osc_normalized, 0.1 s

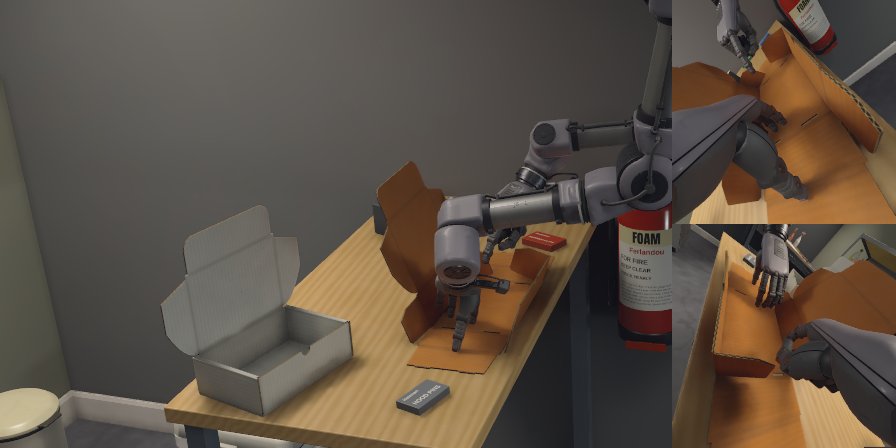R 344 -140 910, 15 4 -99, 67 73 13, 0, tips 33 78 95, 27 111 121, 5 40 64, -11 37 59, -27 36 55. L 404 119 866, 19 -3 -98, 5 100 -2, 91, tips 14 6 124, 25 -100 125, 5 -99 125, -16 -100 122, -38 -96 106. Base. Camera 166 1709 1665, 26 -91 -34, -97 -23 -11

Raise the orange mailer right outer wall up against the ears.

[-0.019, -0.008, 0.073, -0.006, 0.000, 0.014, 1.00, 0.000, 0.000, 0.000, 0.000, 0.000, 0.000, 0.000, 0.000, 0.000, 0.000, 0.000, 0.000, 0.000, 0.000, 0.000, 0.000, 0.000, 0.000, 0.000, 0.000, 0.000, -0.57, 0.000, 0.000, 0.000, 0.000, 0.000, 0.000, 0.000, 0.000, 0.000, 0.000, 0.000, 0.000, 0.000, 0.000, 0.000, 0.000, 0.000, 0.000]
